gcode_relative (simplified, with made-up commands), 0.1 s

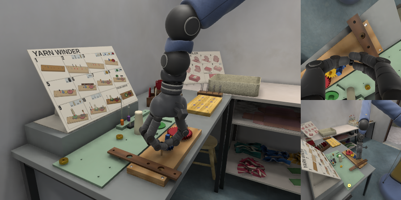R 501 -533 54, 11 2 -99, 73 68 9, 2, tips 0 -15 159, 15 3 158, -15 16 161. Base. Camera 320 -13 373, 38 -88 -29, -92 -39 0

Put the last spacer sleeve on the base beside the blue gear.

G91 G1 X0.3 Y0.1 Z-2.6 A0.0 B0.0 C0.0 S0.0
